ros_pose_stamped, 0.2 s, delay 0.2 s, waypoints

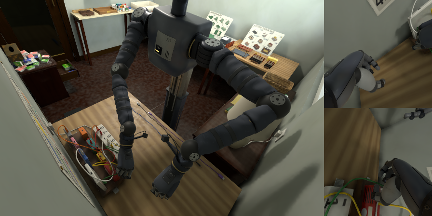R 573 227 84, 44 -8 -90, 34 94 8, 11, tips 18 28 107, 18 66 108, 6 43 74, -10 40 66, -21 39 60. L 521 413 200, -1 0 -100, -100 2 1, 15, tips 15 -25 124, 15 -69 126, 6 -43 74, -10 -40 66, -21 -39 59. Base. Camera 708 497 856, -56 -42 -72, -69 71 12
right_pose: {position: {x: 0.5726, y: 0.2265, z: 0.0841}, orientation: {x: 0.179, y: 0.957, z: 0.000, w: 0.228}}
right_gripper: {position: 0.0115}
right_thumb: {thumb_x: 0.0175, thumb_y: 0.0281, thumb_z: 0.1065}
right_index: {index_x: 0.0177, index_y: 0.0659, index_z: 0.1077}
right_middle: {middle_x: 0.0062, middle_y: 0.0432, middle_z: 0.0742}
right_ring: {ring_x: -0.0097, ring_y: 0.0402, ring_z: 0.0657}
right_little: {little_x: -0.0214, little_y: 0.0389, little_z: 0.0597}
left_pose: {position: {x: 0.5207, y: 0.4135, z: 0.2002}, orientation: {x: 0.700, y: -0.714, z: -0.002, w: 0.003}}
left_gripper: {position: 0.0154}
left_thumb: {thumb_x: 0.0153, thumb_y: -0.0255, thumb_z: 0.1243}
left_index: {index_x: 0.0150, index_y: -0.0686, index_z: 0.1258}
left_middle: {middle_x: 0.0063, middle_y: -0.0432, middle_z: 0.0739}
left_ring: {ring_x: -0.0099, ring_y: -0.0400, ring_z: 0.0659}
left_little: {little_x: -0.0211, little_y: -0.0394, little_z: 0.0593}
base: {forward: 0.0000, left: 0.0000, turn_left: 0.000}

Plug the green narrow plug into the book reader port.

right_pose: {position: {x: 0.5755, y: 0.2265, z: 0.0781}, orientation: {x: 0.168, y: 0.955, z: 0.045, w: 0.238}}
right_thumb: {thumb_x: 0.0175, thumb_y: 0.0279, thumb_z: 0.1066}
right_middle: {middle_x: 0.0062, middle_y: 0.0432, middle_z: 0.0744}
right_ring: {ring_x: -0.0098, ring_y: 0.0399, ring_z: 0.0648}
right_little: {little_x: -0.0212, little_y: 0.0390, little_z: 0.0599}
left_pose: {position: {x: 0.5203, y: 0.4126, z: 0.2011}, orientation: {x: 0.700, y: -0.714, z: -0.002, w: 0.003}}
left_thumb: {thumb_x: 0.0153, thumb_y: -0.0254, thumb_z: 0.1243}
left_index: {index_x: 0.0149, index_y: -0.0689, index_z: 0.1255}
left_middle: {middle_x: 0.0062, middle_y: -0.0438, middle_z: 0.0736}
left_ring: {ring_x: -0.0100, ring_y: -0.0400, ring_z: 0.0657}
left_little: {little_x: -0.0216, little_y: -0.0396, little_z: 0.0589}
base: {forward: 0.0003, left: 0.0000, turn_left: -0.001}
